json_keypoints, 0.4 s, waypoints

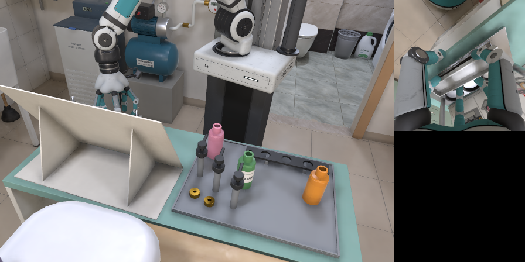R 496 -203 40, 9 14 -99, 96 24 12, 75, tips 0 -54 147, 49 -18 147, 24 34 147, -23 34 147, -49 -18 147. Base. Camera 1134 447 634, -71 -38 -60, -50 86 5
{"arm": {"points": [484.9, -219.6, 157.9, 450.3, -214.4, 33.7, 541.7, -191.3, 45.5], "thumb": [0.0, -54.2, 146.5], "index": [49.0, -17.5, 147.3], "middle": [23.9, 33.7, 147.0], "ring": [-23.3, 33.7, 147.2], "little": [-48.5, -17.5, 146.9]}, "base": [0.0, 0.0, 0.000]}

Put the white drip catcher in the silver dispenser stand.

{"arm": {"points": [496.8, -215.1, 155.1, 455.9, -215.1, 34.8, 536.4, -193.7, 36.3], "thumb": [0.0, -54.5, 146.6], "index": [46.9, -9.8, 144.3], "middle": [23.2, 28.3, 144.8], "ring": [-25.1, 28.8, 144.5], "little": [-48.2, -9.3, 145.3]}}
